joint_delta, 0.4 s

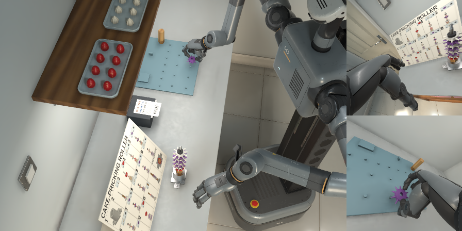R joints 48 105 -116 125 0 -50 147, 341 -487 853, 2 0 -100, 57 -82 1, 14, tips 17 24 108, 26 65 109, 6 44 67, -13 41 59. L joints 22 93 -35 131 50 -54 61, 530 300 1050, 1 0 -100, -100 0 -1, 96, tips 17 13 122, 29 -106 123, 6 -107 125, -18 -107 121. Torso joints 736. Base. Camera 841 835 2437, -16 -53 -83, -96 28 1

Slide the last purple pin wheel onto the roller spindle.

R566467562563619420380486t501504498i500495498m500501499r500500499 L498502501501500502501500
